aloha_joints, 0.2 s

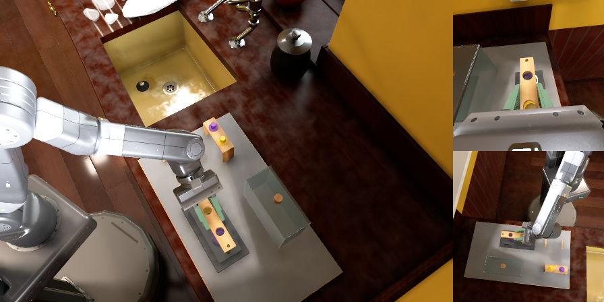R joints 45 37 87 122 -54 104, 344 -451 127, -30 -67 -68, -91 41 0, 33. Torso joints 510. Camera 170 -614 1031, 35 25 -90, 57 -82 0
[0.785, 0.638, 1.512, 2.130, -0.937, 1.820, 0.30, 0.510]

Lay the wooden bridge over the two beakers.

[0.785, 0.648, 1.517, 2.121, -0.930, 1.835, 0.21, 0.510]
